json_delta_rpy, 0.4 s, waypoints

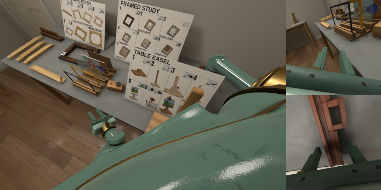R 279 -539 830, 3 -4 -100, -79 -61 0, 64. L 420 83 851, 95 26 -18, 14 -86 -49, 31. Base. Head -30 60. Camera 104 -34 1418, 43 -25 -87, -50 -87 0

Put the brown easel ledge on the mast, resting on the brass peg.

{"right": {"position": {"x": -0.1, "y": 0.2, "z": 0.1}, "rotation": {"roll": -0.3, "pitch": -0.1, "yaw": -0.5}, "grip": 0.06}, "left": {"position": {"x": 0.0, "y": -0.1, "z": 0.1}, "rotation": {"roll": -0.3, "pitch": -0.7, "yaw": 0.3}}, "base": {"forward": 0.0, "left": -0.2, "turn_left": 0.0}}
